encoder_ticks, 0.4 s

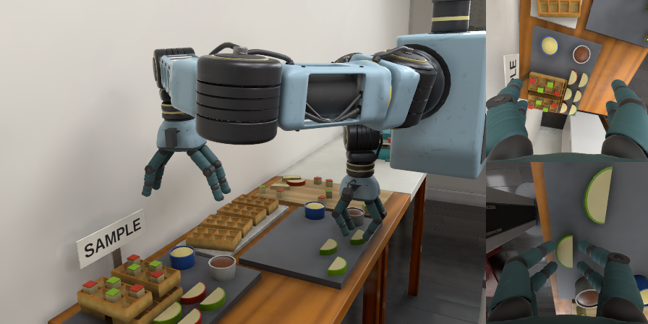R joints 86 13 -117 131 -111 72 -62, 214 -14 891, -1 0 -100, 100 6 -1, 30, tips 19 -23 131, 19 23 131, -19 23 131, -19 -23 131. L joints 106 76 -100 115 -85 93 -122, 416 329 1061, 0 0 -100, -95 -32 0, 112, tips 19 71 128, 19 -71 128, -19 -71 128, -19 71 128. Torso joints 758. Base. Camera -127 889 1331, 57 -78 -28, -81 -58 -4
3029,2195,722,3533,782,2867,1348,30,19,-23,131,19,23,131,-19,23,131,-19,-23,131,3249,2916,906,3359,1086,3102,655,112,19,71,128,19,-71,128,-19,-71,128,-19,71,128,758,0,0,2048

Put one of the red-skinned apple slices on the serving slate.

3110,2373,782,3558,896,2884,1308,30,19,-23,131,19,23,131,-19,23,131,-19,-23,131,3249,2915,906,3359,1086,3103,656,112,19,71,128,19,-70,128,-19,-70,128,-19,71,128,758,0,0,2048
